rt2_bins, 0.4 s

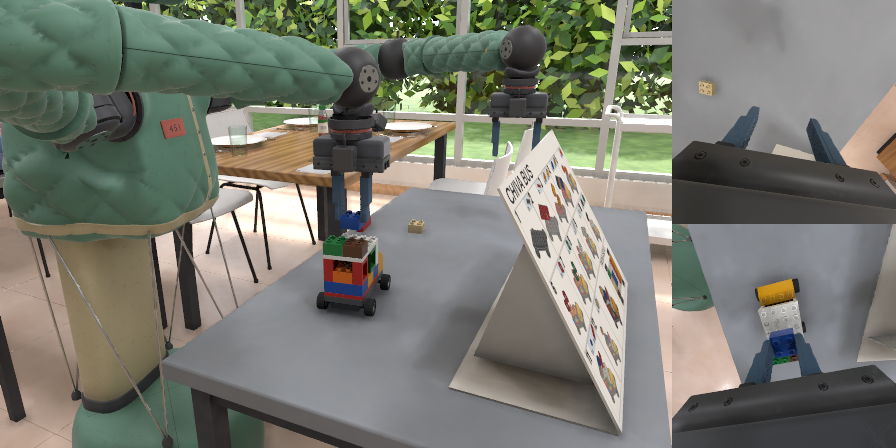R 652 -309 897, 0 0 -100, 100 -3 0, 30. L 897 102 927, 0 0 -100, 100 -4 0, 67. Base. Camera 873 -1083 1154, -29 90 -32, 95 30 -2

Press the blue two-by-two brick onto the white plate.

0 128 126 128 129 128 127 208 128 128 128 128 128 128 99 128 128 128
